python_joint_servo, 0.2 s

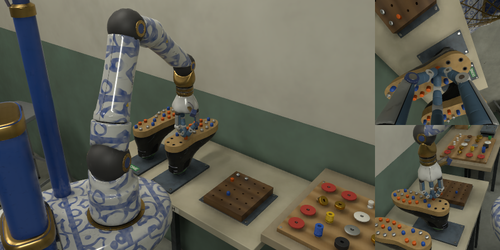R joints -46 21 -10 110 4 50 -109, 395 251 187, -1 -1 -100, -79 61 0, 2, tips 0 -8 147, 8 5 147, -9 5 147. Torso joints 537. Base. Camera -112 -859 862, 37 80 -47, 90 -43 -2
arm.servo_j([-0.796, 0.359, -0.180, 1.922, 0.078, 0.878, -1.909])
arm.gripper.move(0.002)
arm.move_thumb(0.000, -0.008, 0.147)
arm.move_index(0.008, 0.005, 0.147)
arm.move_middle(-0.009, 0.005, 0.147)
torso.move(0.537)
base.move(0.000, 0.000, 0.000)

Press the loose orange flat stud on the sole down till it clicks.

arm.servo_j([-0.795, 0.360, -0.180, 1.922, 0.078, 0.876, -1.909])
arm.gripper.move(0.000)
arm.move_thumb(0.000, -0.004, 0.146)
arm.move_index(0.004, 0.002, 0.145)
arm.move_middle(-0.004, 0.003, 0.145)
